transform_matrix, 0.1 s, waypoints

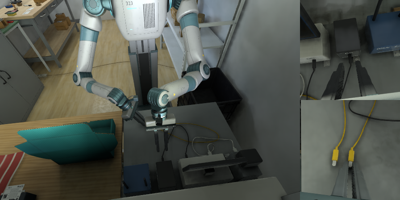R 506 -61 17, 18 50 -85, 94 -34 0, 9. L 725 8 120, 44 -1 -90, -2 -100 0, 28. Base. Camera 1012 -55 788, -67 5 -74, 13 99 -5
right matrix: 0.287 0.940 0.184 0.506 0.796 -0.341 0.500 -0.061 0.533 0.003 -0.846 0.017; gripper: 0.009
left matrix: 0.899 -0.016 0.437 0.725 -0.014 -1.000 -0.008 0.008 0.437 0.001 -0.899 0.120; gripper: 0.028
base: 0.000 0.000 0.000

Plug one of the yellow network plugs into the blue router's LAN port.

right matrix: 0.287 0.940 0.185 0.506 0.796 -0.341 0.499 -0.062 0.532 0.004 -0.847 0.017; gripper: 0.000
left matrix: 0.898 -0.026 0.440 0.725 -0.022 -1.000 -0.015 0.007 0.440 0.004 -0.898 0.120
